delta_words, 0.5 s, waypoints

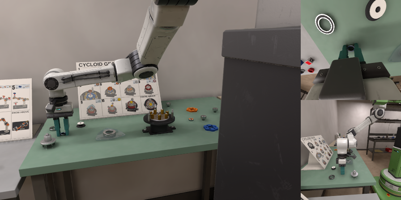R -366 375 846, 0 100 0, 97 0 24, 23. Base. Camera 389, 0 28 96, 100 1 0

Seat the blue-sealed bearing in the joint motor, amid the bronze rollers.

R right 49 up 62 away 5 tipaway 0 close 23 B500500500
